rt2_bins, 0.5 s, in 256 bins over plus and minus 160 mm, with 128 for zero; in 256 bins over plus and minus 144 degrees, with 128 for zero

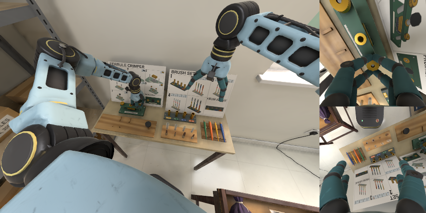R 487 46 368, 0 0 -100, 0 100 0, 112, tips 19 -66 131, 19 66 131, -19 66 131, -19 -66 131. L 454 409 79, -1 0 -100, 100 -5 -1, 0, tips 19 6 129, 19 -7 130, -19 -6 130, -19 7 130. Base. Camera 120 41 661, 53 32 -78, 51 -86 0

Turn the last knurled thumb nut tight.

0 128 128 128 128 128 128 0 128 128 128 128 128 128 128 128 128 128 128 128 128 128 128 128 128 128 255 128 128 128 128 128 128 128 128 128 128 128 128 128 128 128
